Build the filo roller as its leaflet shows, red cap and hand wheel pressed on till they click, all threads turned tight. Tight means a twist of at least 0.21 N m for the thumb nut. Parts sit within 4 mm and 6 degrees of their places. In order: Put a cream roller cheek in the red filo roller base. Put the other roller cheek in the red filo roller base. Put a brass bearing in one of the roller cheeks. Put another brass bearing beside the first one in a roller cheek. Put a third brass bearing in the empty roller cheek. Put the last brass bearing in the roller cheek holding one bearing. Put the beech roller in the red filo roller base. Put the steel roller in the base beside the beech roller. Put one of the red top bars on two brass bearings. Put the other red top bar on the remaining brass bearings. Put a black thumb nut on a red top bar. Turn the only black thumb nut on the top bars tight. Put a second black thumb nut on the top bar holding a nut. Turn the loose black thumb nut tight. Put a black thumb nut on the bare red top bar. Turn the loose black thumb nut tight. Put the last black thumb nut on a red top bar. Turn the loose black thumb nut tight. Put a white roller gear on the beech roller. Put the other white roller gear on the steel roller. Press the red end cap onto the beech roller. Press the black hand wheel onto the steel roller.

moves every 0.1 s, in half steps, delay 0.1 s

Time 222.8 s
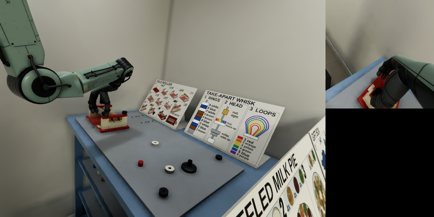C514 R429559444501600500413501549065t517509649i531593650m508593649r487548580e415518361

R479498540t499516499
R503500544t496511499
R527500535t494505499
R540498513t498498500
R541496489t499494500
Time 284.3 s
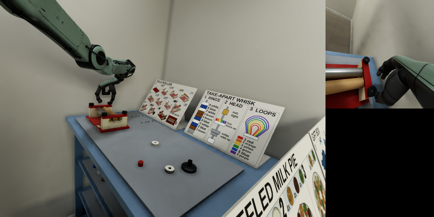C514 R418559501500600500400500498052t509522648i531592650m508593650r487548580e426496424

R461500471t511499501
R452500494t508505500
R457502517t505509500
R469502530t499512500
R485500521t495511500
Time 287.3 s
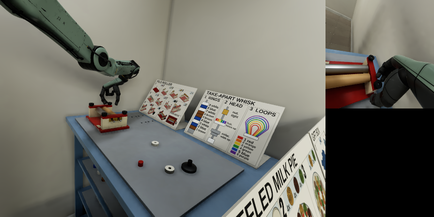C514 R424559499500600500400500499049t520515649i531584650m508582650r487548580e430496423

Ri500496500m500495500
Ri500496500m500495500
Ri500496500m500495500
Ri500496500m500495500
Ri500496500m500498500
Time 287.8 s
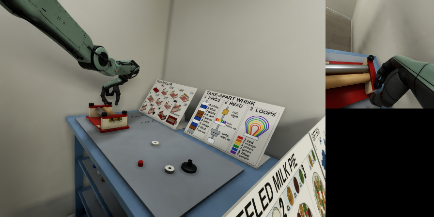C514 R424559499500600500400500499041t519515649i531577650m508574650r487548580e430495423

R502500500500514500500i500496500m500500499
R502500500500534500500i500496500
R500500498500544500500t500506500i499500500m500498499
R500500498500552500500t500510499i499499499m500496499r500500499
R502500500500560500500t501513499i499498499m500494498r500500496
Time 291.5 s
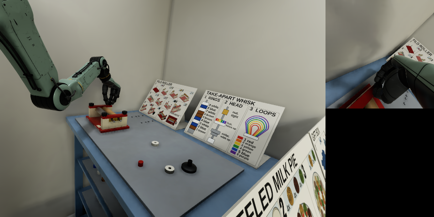C514 R424559500499600501546499589018t519532648i531567649m510572652r487552568e408532390

R502504492497534497500t503508498i499497499
Rt504506499m497485493
Rt505506499i499499499
Ri500499500
Rt504505499m499488495
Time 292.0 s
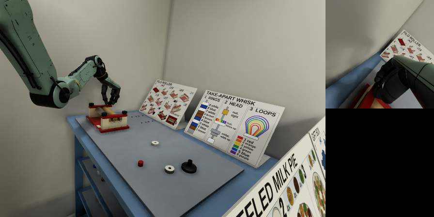C514 R425559500500600501562499579018t519532648i530567649m508572652r487552568e405531392

Rt500502500i500499500m500496499
Rt498500500m501501501
Rt498499500i499499499m501502500
R499504494t499498500i499499499
Ri499500499m500501499
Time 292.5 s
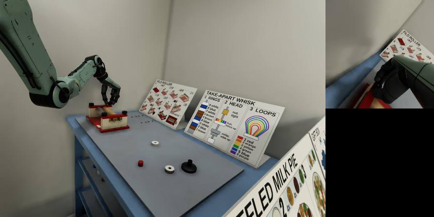C514 R425559500500600501562499578021t519531648i531569650m509574653r487552568e405531392

Rt500497500i499501499m500502499
Rt500494500i499507499m499506499r500499503
Rt501491500i500515499m499511497r500497507
Rt501494500i500517499m499512497r500497508
Ri500511500m500506498r500498508
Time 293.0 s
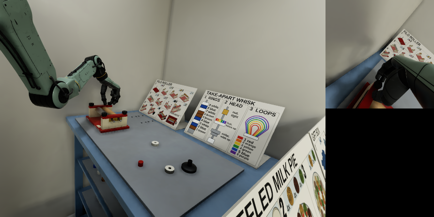C514 R424559499500600500562500578039t519524648i531580649m508583650r487550572e405531392

Rt500501500i500502501m500501500
Rt500502501i500497501m500498501r500500503
Rt500503501m500498501
Rt500503500r500500501
Rt500503500
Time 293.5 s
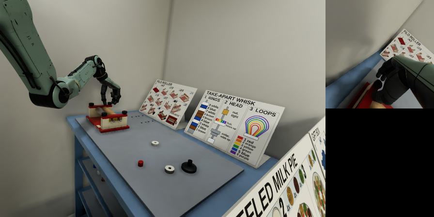C514 R425559499500600500562500578042t519524649i531585650m508585650r487548579e405531392

Rt500503500
hold
Rt500501500
R500500500500490502500
R500500500500478502500
R500500500502464500500
R500500500502450500500
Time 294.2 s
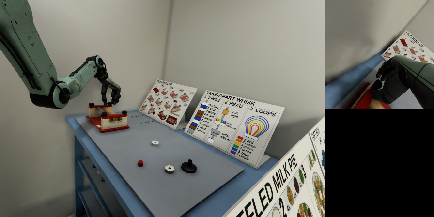C514 R425559499500600499556501583038t520528649i531585650m508585650r487548579e406531391

R502500498500446500500
R500500500500446500500
R500498500502458502500
R502498500502472502500
R500500500500484500500
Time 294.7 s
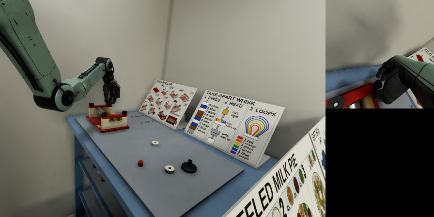C514 R424559499500600500513500599038t520528649i531585650m508585650r487548579e412532389

hold
hold
Rt500501500m500498500
Rt500505500i500496500m500495500
Rt500508500i500492500m500491500
Rt500511500i500490500m500490500
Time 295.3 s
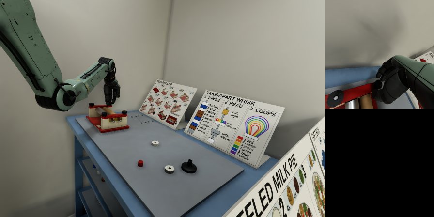C514 R424559499500600500506500600035t520529649i531584650m508583650r487548579e412532390

Rt500504500i500496500m500494500
Rt500498500i500495500m500495500
Rt500507498i500498499m500497498
Rt502522493i499491497m499490495r500500497
Rt504536487i498486495m499485493r500500496
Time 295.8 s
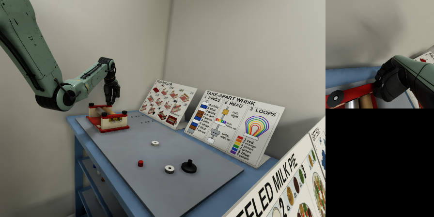C514 R425559499500600500506500600020t519535649i531574650m508574650r487548579e412532390

Rt505539484i497484494m499483492
Ri497483494r500500497
Rm499482492r500500497
Rr500500497
Rt505534486i497485495m499483493r500501497
Rt505532487i497486495m499485493r500501497
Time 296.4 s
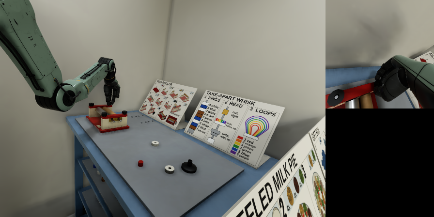C514 R425559499500600500506500600017t519538648i531573649m508573650r487548573e412532389

Rt505530489i497487496m499486494r500501497
Rt504528490i498488496m499487494r500501497
Rt504527490
R502498502500502500500t504525491i498489496m499488494r500501498
R500498502500518500500t504525492m499488495r500502499
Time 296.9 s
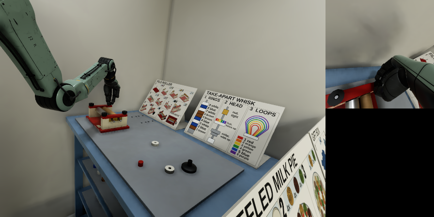C514 R425559499500600500506500600017t519537648i531574650m508573650r487550569e412532389

R500498502500536500500t504524492
R502498502500546500500t505526491
R502498500500546500500
R502498500500530500500t509527491m500487494
hold
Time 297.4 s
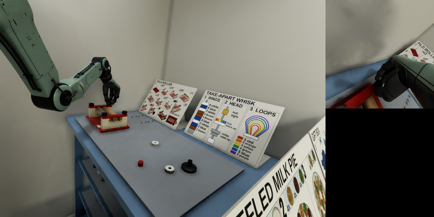C514 R424559499499600500537500593018t515537648i531572649m508575650r487552568e408532389

Rt511528490m499485493
hold
R502498500500504498500
R504498501500518500500t512529490i498490497m500484493
R504498501500534500500
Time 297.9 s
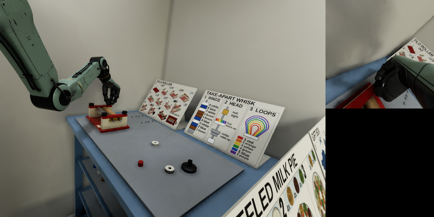C514 R424559499500600500540500592017t515537648i531572649m507575650r487552568e408532389

R502498500500528500500
hold
R502498500500504500500t513528490i498492497m498484493
Rt513527491
R504500499498504500500t510525491i498493497m498485493
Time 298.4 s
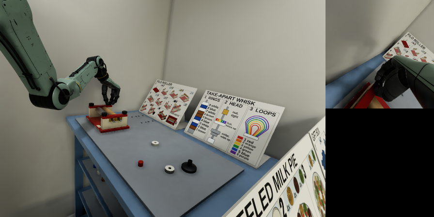C514 R424559499500600500554500584017t518537648i531571649m509575650r487552568e406532391

R504500499498518500500
R502498498500534500500t507527490i498492497m498484493
R503498497500528500500t507529489i498491497m498483492
R505498497t507531488m499481491
Ri498490496
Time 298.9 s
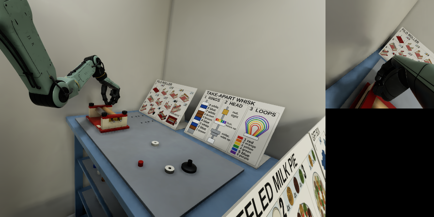C514 R424559499499600500567500574016t521538648i530571649m507576650r487552568e405531393

R505498497500504498500
hold
hold
Rt505524492i498493498m498485494
Rt502509498i499497499m499494498
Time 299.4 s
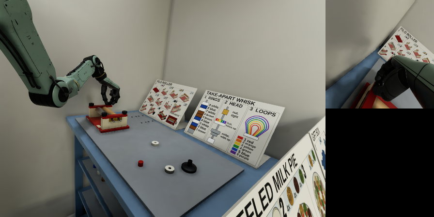C514 R424559499500600500568500573017t520537648i531571649m508575650r487552568e404531393

Rt500499500i500501500m501500500
Rm501501500
Ri500501500
Rt500500499m500501500
Rt500499500i500502500m500503500
Rt499495500i500507500m500506500r500499503
Rt499491500i500513500m500508499r500498506
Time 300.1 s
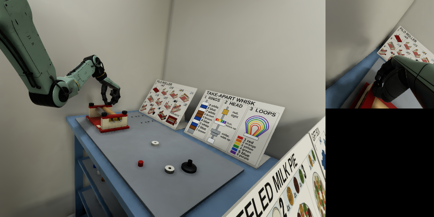C514 R425559499500600500569500572023t521534648i531574649m509578650r487552568e404530393

Rt499491500i500513501m499507500r500499506
Rt499495500i500507501m499504500r500499506
Rr500499506
Rr500498505
Rt500501500
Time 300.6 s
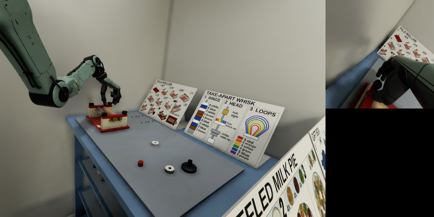C514 R425559499500600500569500572043t519525649i531587650m508586650r487550576e404530393

hold
hold
R500498500
R500486500
R502470498
R517466479
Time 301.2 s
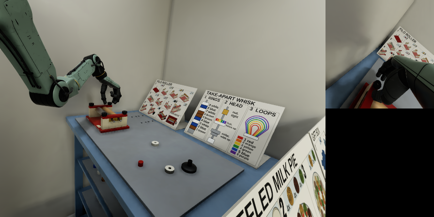C514 R425557499500600500569500572042t520526649i531587650m508586650r487548579e404530393

R538472455
R558486433
R569496419
R574502414498500502500
R574504416
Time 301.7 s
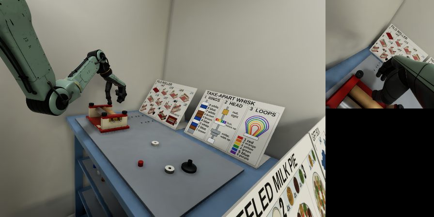C514 R438552483500600501569499573042t520526649i531587650m508586650r487548579e409535385

R571506417
R569506419
R555512434
R538520455
R521526478
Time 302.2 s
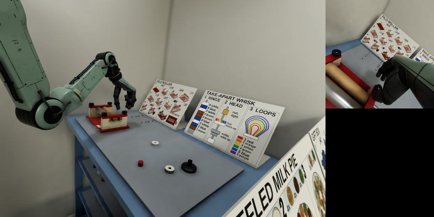C514 R456554463499600500569500573042t520526649i531587650m508586650r487548579e413541369

R508528493
R500520500
hold
hold
R500500500
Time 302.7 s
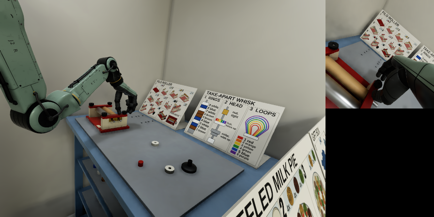C514 R457559461500600500569501573042t520526649i531587650m508586650r487548579e413542365

Rt500501500i500498500m500498500
Rt500505500i500495500m500494500
Rt500508500i500492500m500491500
Rt500510500i500490500m500490500
Rt500510500i500492500m500494500
Rt500504500i500494500m500494500
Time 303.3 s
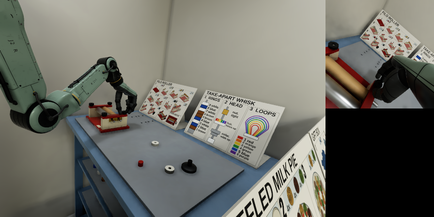C514 R457559461500600500569501572026t520533649i531579650m508578650r487548579e413542365

Rt500502499i499498499m500497498
Rt501514495i499493497m500491496r500500498
Rt503526490i498487495m499486493r500500496
Rt504532487i498485494m499484492
Rt503532487i497485495m499484493r500500496
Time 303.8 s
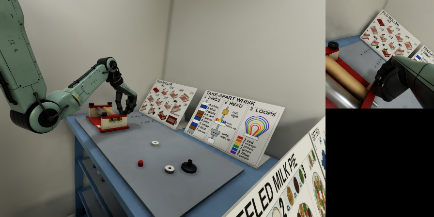C514 R457559461500600499569501572017t520538648i531574649m508574649r487548576e413542365

Rt504534486i497483494m499482492r500500497
Rr500500497
Rm500483492r500501497
Rr500501497
Rt504532487i497485495m500484493r500501497
